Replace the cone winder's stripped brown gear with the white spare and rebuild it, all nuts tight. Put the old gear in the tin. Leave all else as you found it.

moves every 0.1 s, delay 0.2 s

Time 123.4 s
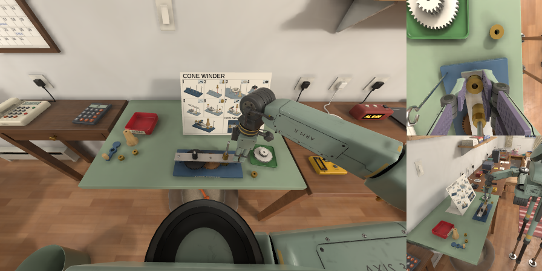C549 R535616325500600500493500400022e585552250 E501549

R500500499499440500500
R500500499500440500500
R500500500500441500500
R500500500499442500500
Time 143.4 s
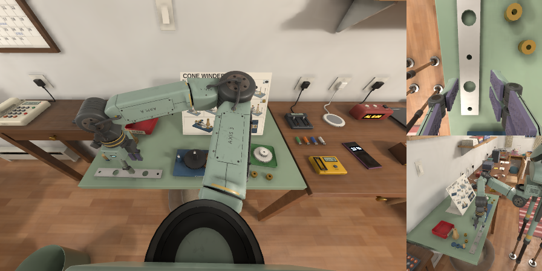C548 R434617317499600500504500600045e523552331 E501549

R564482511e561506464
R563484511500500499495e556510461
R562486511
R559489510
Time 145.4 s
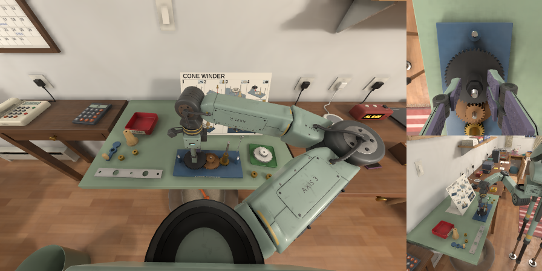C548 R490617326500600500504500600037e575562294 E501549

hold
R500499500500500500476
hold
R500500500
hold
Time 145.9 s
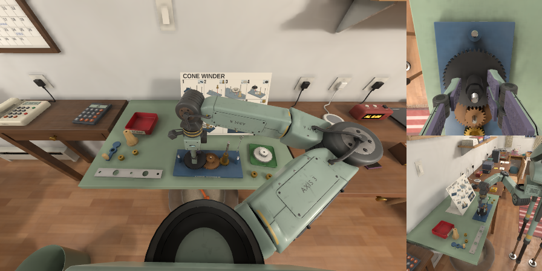C548 R490619327500600500504500600037e575563295 E501549

hold
hold
hold
hold
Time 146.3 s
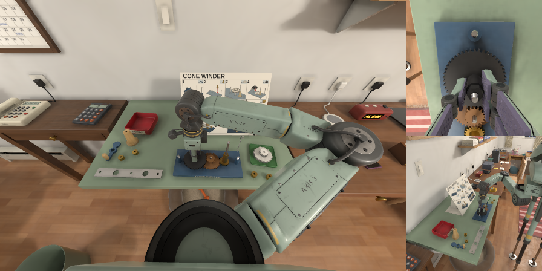C548 R490619327500600500504500600021e575563295 E501549

R500500500500500500490
hold
hold
hold
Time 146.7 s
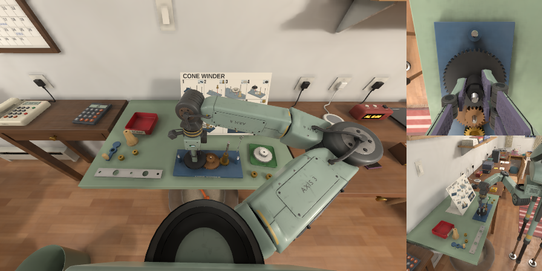C548 R490619327500600500504500600020e575563295 E501549

hold
R500489500
R500476500
R500468500
R499467500
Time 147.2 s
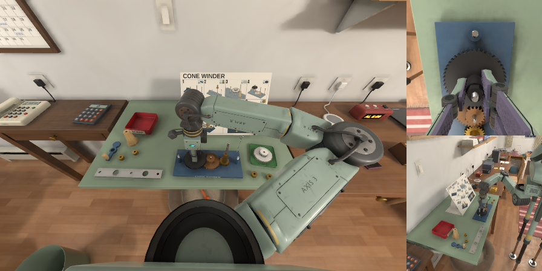C549 R490617326500600500504500600020e575562294 E501549

R498471502
R495477504
R487484512
R478491521
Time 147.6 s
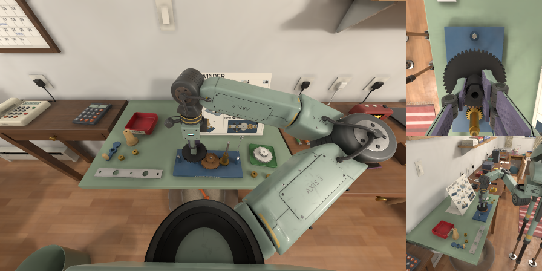C548 R490603327500600500504500600020e573555294 E501549

R467500531
R460508537
R456517540
R458525539
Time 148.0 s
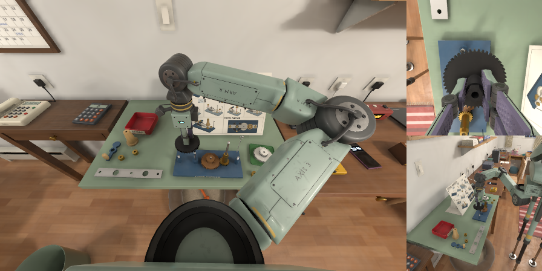C548 R481599335500600499504501600020e565551304 E501549

R463532534
R470537528
R480539519
R489537511
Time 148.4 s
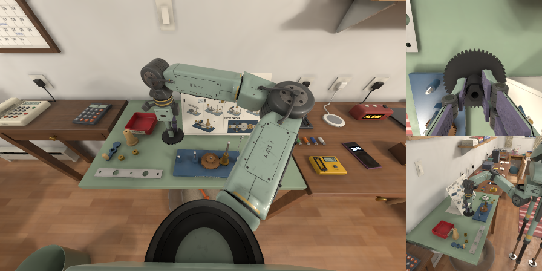C548 R463609352501600499504501600020e547554320 E501549

R496528504
R499519501
R500510499
hold
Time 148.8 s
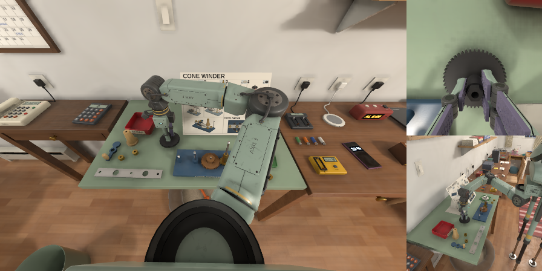C549 R457624358500600500504500600020e542561326 E501549

hold
hold
R500500500500500500515
hold
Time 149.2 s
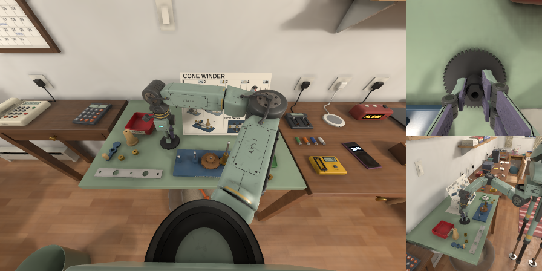C548 R457627357500600500504500600020e542562326 E501549

hold
hold
hold
hold
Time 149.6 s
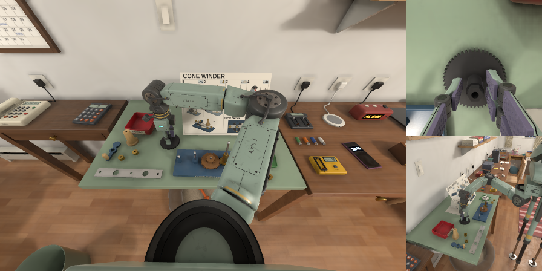C548 R457627357500600500504500600036e542562326 E501549

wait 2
R500488500
R501476500
R503470499
R507471496499500500503
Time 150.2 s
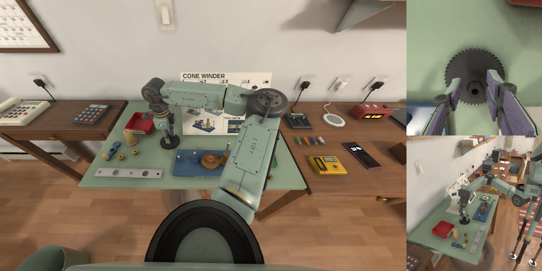C549 R457623357500600500504500600036e542561326 E501549

R518471489
R531472480500500500506
R542477473e538494470
R550482469499500499504
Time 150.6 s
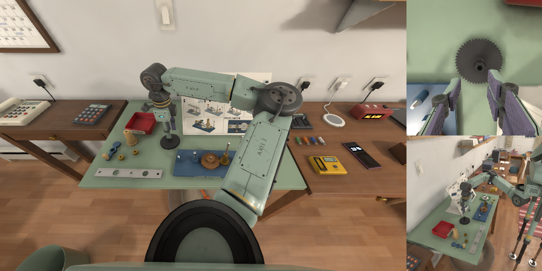C549 R463611354500600500504500600040e546555322 E501549

R554488467
R555493466499500500503
R555500465
R552507467
